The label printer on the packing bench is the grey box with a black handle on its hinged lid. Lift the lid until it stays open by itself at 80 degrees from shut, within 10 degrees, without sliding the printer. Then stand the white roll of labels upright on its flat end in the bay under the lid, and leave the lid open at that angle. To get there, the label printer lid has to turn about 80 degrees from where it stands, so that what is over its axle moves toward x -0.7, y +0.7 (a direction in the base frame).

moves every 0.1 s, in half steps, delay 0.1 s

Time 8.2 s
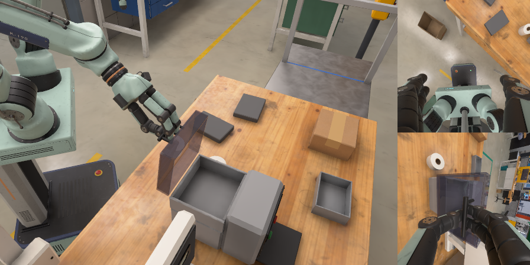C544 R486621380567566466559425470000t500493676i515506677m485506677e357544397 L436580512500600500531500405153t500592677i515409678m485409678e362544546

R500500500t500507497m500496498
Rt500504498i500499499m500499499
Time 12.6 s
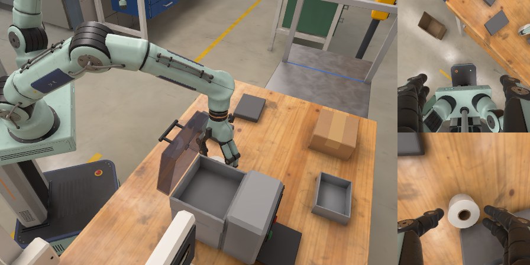C544 R523685409503598480570484430087t500444677i515554678m485554678e440581413 L436580512500600500531500405153t500592677i515409678m485409678e361544546

hold
R500506500
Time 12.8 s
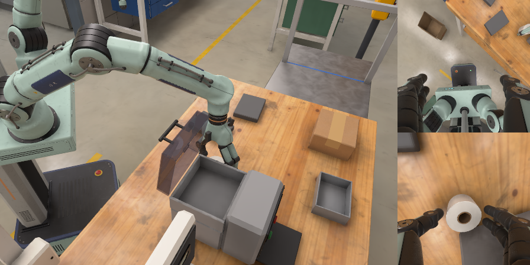C544 R523687408502598480570484430087t500444677i515554678m485554678e441582412 L436580512500600500531500405153t500592677i515409678m485409678e361544546

hold
Rt500502500i500498500m500498500
Rt500505500i500495500m500495500
R500498500
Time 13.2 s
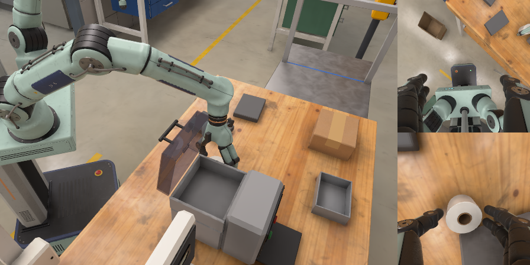C544 R523687408503598480570484430086t500445677i515553678m485553678e441582412 L436580512500600500531500405153t500592677i515409678m485409678e362544546

Rt500505500i500495500m500495500
Rt500505500i500495500m500495500
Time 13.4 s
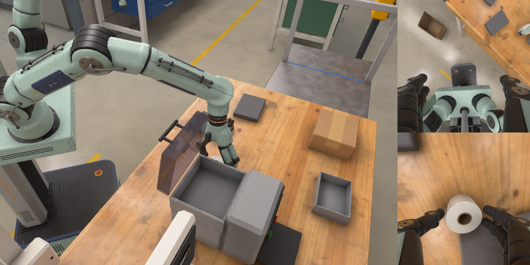C544 R523687408503598480570484430079t500448677i515550678m485550678e441582412 L436580512500600500531500405153t500592677i515409678m485409678e362544546

Rt500505500i500495500m500495500
Rt500505500i500495500m500495500
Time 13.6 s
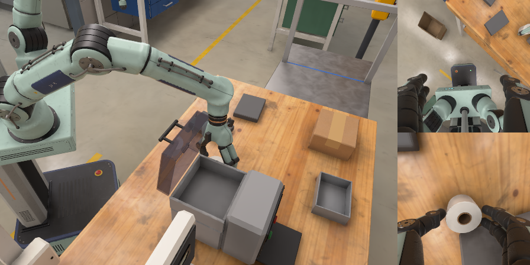C544 R523687408503598480570484430074t500451677i515547678m485547678e441582412 L436580512500600500531500405153t500592677i515409678m485409678e362544546

Rt500499500i500495500m500495500
Rt500499500i500495500m500495500
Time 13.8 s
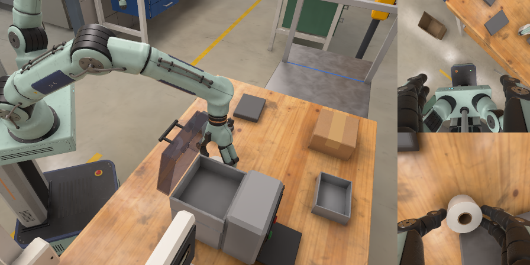C544 R523687409503598480570484430069t500453677i515545678m485545678e441582412 L436580512500600500531500405153t500592677i515409678m485409678e362544546

Ri500499500m500495500
Ri500501500m500495500
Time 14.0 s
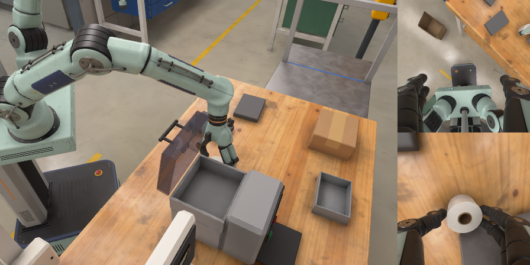C544 R523687408503598480570484430068t500452677i515543678m485541678e441582412 L436580512500600500531500405153t500592677i515409678m485409678e362544546

Ri500499500m500499500
Rt500506499i500495499m500497499
Rt500512499i500491499m500493499
R500498500t500515498i500489498m500489498
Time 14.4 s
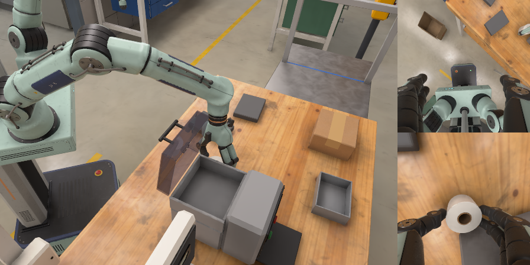C544 R523687408503598480570484430065t500453677i515541678m485540678e441582412 L436580512500600500530500405153t500592677i515409678m485409678e362544546

R500482500
R502462499t500515497i500488498m500488498
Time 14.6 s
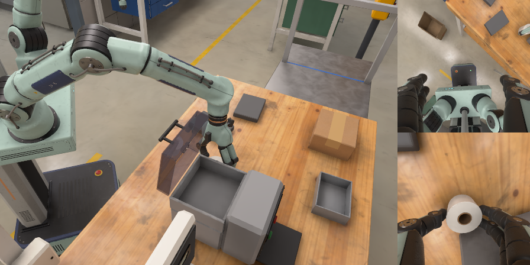C544 R523686408503598480570484430064t500454677i515541678m485540678e440582412 L436580512500600500531500405153t500592677i515409678m485409678e362544546

R502438499500502500500
R501422497500504500500
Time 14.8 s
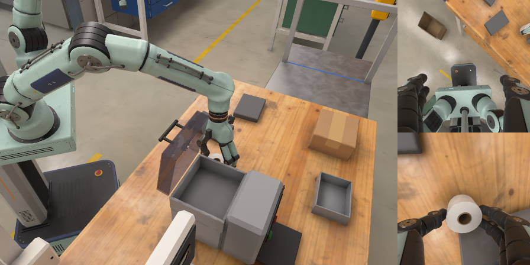C544 R523680408503598480569484430064t500454676i515541678m485540678e439580413 L436580512500600500531500405153t500592677i515409678m485409678e362544546

R506406495500506500500
R509396491500510500500
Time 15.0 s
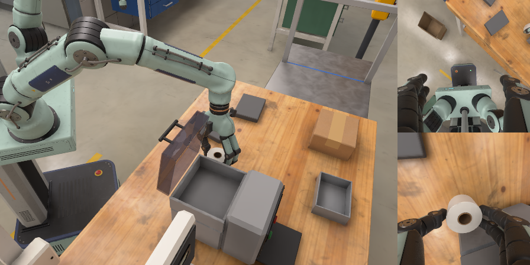C544 R524670408502598480568484428064t500454676i515541678m485540678e437577413 L436580512500600500531500405153t500592677i515409678m485409678e362544546

R513392485500516500500
R514396478501520502500
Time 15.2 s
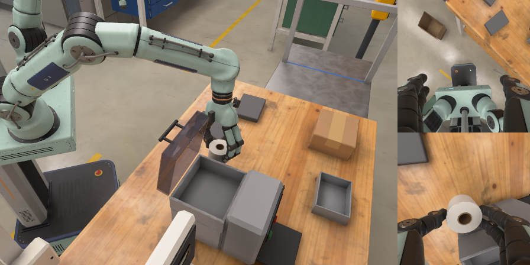C544 R525659406502598480564484425064t500454676i515541678m485540678e436575415 L436580512500600500531500405153t500592677i515409678m485409678e362544546

R514410467501524502500
R513424455498528501500
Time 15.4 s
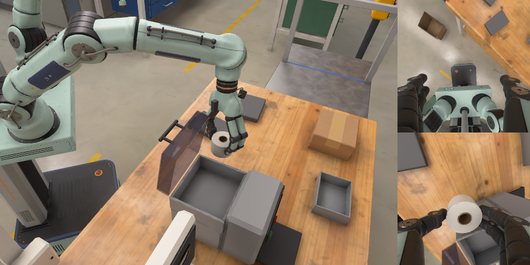C544 R526649403500598481557485420064t500454676i515541678m485540678e438577416 L436580512500600500531500405153t500592677i515409678m485409678e361544546

R504438439498532501500
R493450424498536501500
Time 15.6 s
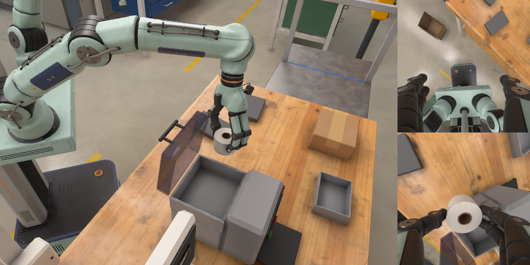C544 R527642397497598481548484414064t500454676i515541678m485540678e440580416 L436580512500600500531500405153t500592677i515409678m485409678e361544546

R483468407498538501500
R477486399500536500500
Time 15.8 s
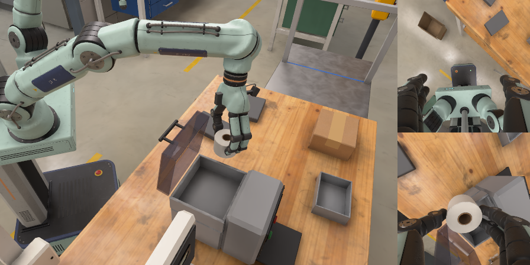C544 R525638388495598481535484408064t500454676i515541678m485540678e442584414 L436580512500600500531500405153t500592677i515409678m485409678e361544546

R476508401500536500500
R479524413500534500500
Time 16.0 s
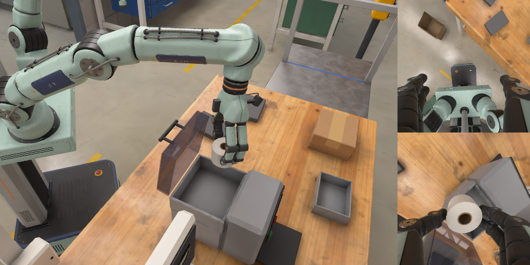C544 R523638377493598482523484404064t500454676i515541678m485540678e443587409 L436580512500600500530500405153t500592677i515409678m485409678e361544546

R482532436499526503500
R488530457498518501500
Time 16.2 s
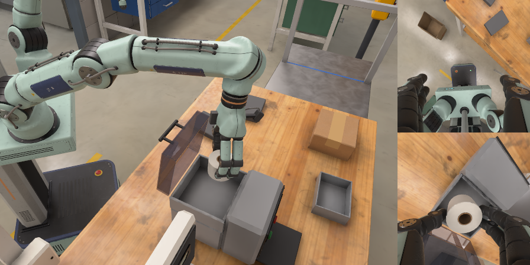C544 R521642370490598483513485402064t500454676i515541678m485540678e443590406 L436580511500600500530500405153t500592677i515409678m485409678e361544546

R493522479
hold
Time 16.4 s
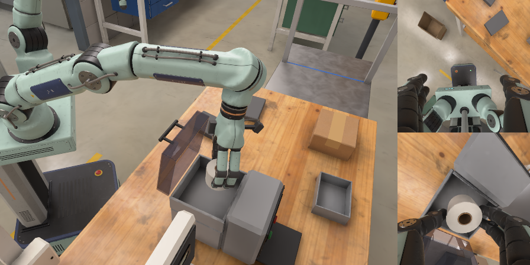C544 R520645367489598483509484402064t500454676i515541678m485540678e443590404 L436580512500600500531500405153t500592677i515409678m485409678e361544546

R498500501500500500500
hold
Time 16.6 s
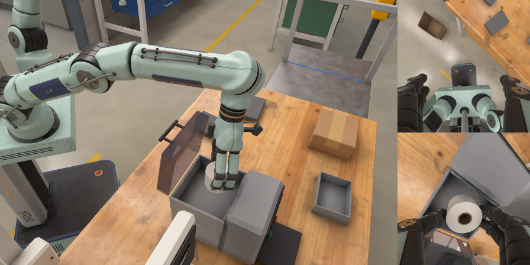C544 R520645367489598483509484402064t500454676i515541678m485540678e443589404 L436580512500600500531500405153t500592677i515409678m485409678e361544546

hold
R496512495500504500500
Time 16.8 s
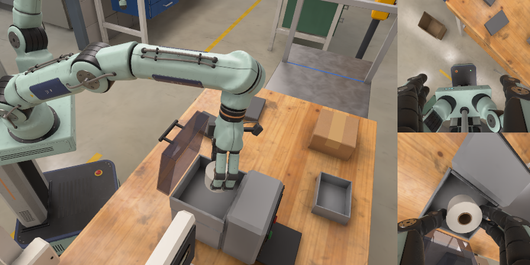C544 R520645367489598483509484402064t500454676i515541678m485540678e443589404 L436580512500600500531500405153t500592677i515409678m485409678e361544546

R490530491500506500500e486486482
R484544489500506500500
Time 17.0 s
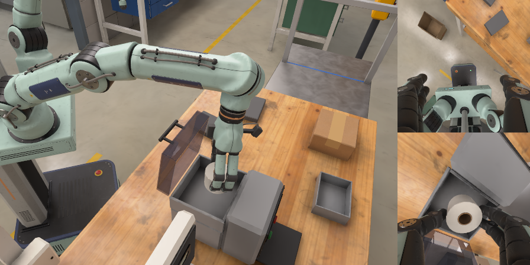C544 R519648366489598484507484401064t500454676i515541678m485540678e442588403 L436580512500600500531500405153t500592677i515409678m485409678e362544546

R484546494500504500500
R489540500
